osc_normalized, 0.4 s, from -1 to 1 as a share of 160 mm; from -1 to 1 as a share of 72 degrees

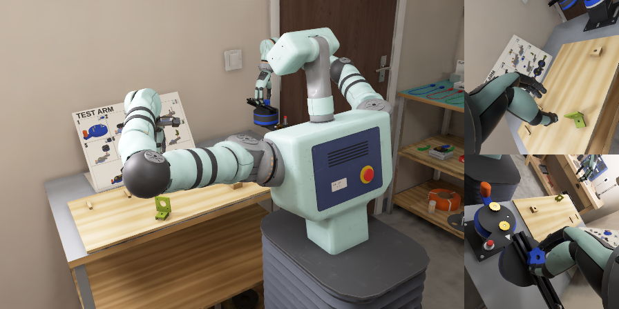R 569 -162 232, 6 -19 -98, -31 93 -20, 25, tips 12 20 104, 18 58 105, 3 58 105. L 339 363 231, 0 0 -100, -91 43 0, 42, tips 13 -12 105, 20 -66 105, 5 -67 105. Base. Camera -697 695 692, 80 -44 -41, -50 -86 -5

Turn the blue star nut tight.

[0.000, -0.001, -0.002, -0.001, 0.005, -0.664, 0.77, 0.001, 0.046, -0.013, 0.003, -0.026, -0.006, -0.002, -0.014, -0.006, 0.001, -0.002, 0.000, 0.000, 0.000, 0.000, -0.06, 0.000, 0.000, 0.000, 0.000, 0.000, 0.000, 0.000, 0.000, 0.000, 0.000, 0.000, 0.000]
